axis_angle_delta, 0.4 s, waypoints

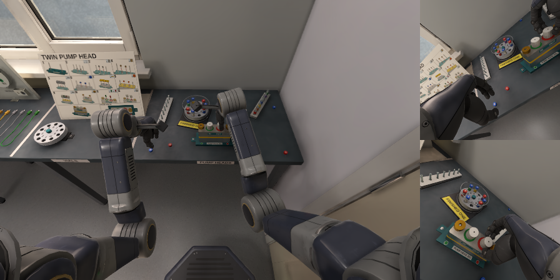R 602 -43 112, 0 0 -100, 100 1 0, 26, tips 14 26 125, 24 67 126, 7 67 126, -10 41 59, -22 40 54. L 499 211 133, -1 0 -100, -100 1 1, 29, tips 15 -25 124, 24 -69 125, 6 -69 126, -10 -40 66, -22 -39 60. Base. Head 0 52. Camera 109 0 636, 61 0 -79, 0 -100 0

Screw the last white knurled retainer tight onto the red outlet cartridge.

right position: 0.0 0.0 0.0; rotation: 0.00 0.00 1.00 48.7; gripper: 1.9; thumb: 0.1 0.6 0.0; index: 0.0 -0.5 0.0; middle: 0.0 -0.5 0.0; ring: 0.0 0.0 0.8; little: 0.1 -0.1 0.6
left position: 0.0 0.0 0.0; thumb: 0.0 0.0 0.0; index: 0.0 0.1 0.0; middle: 0.0 0.1 0.0; ring: 0.0 0.0 0.0; little: 0.0 0.0 0.0
base: 0.0 0.0 0.0
